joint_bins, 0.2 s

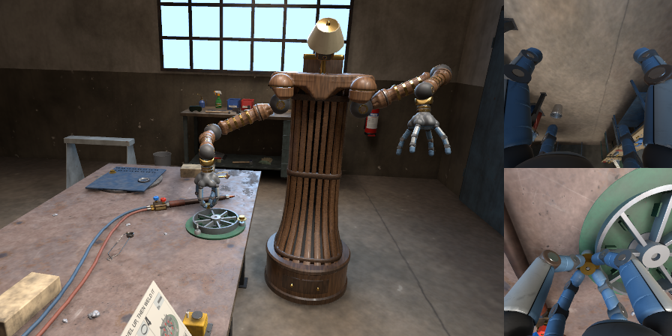R joints 79 66 -92 97 66 -91 34, 606 -547 816, 1 0 -100, 96 -29 0, 24, tips 0 -21 178, 23 -1 179, 1 23 179, -23 1 179. L joints 95 117 -84 127 102 -64 -3, 550 480 1163, 32 4 -95, -75 61 -23, 195, tips 0 110 179, 110 0 179, 0 -110 179, -110 0 179. Torso joints 311. Base. Camera 2243 -31 1571, -94 -16 -31, -18 98 3

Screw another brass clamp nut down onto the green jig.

128 118 138 129 117 118 200 12 128 128 128 128 128 128 128 128 128 128 128 128 128 128 128 128 128 128 128 255 128 128 128 128 128 128 128 128 128 128 128 128 128 128 128 128
